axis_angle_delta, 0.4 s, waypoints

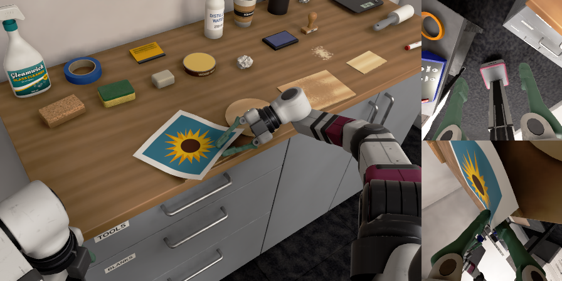R 354 -549 937, 75 46 -47, -65 40 -64, 8. L 522 -83 1058, 0 0 -100, 0 -100 0, 100. Camera 276 146 1687, 11 -68 -72, -98 -19 4

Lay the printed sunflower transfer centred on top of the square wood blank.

right position: 0.0 0.0 0.0; rotation: -0.40 -0.48 -0.79 0.1; gripper: 1.8
left position: 0.0 0.0 0.0
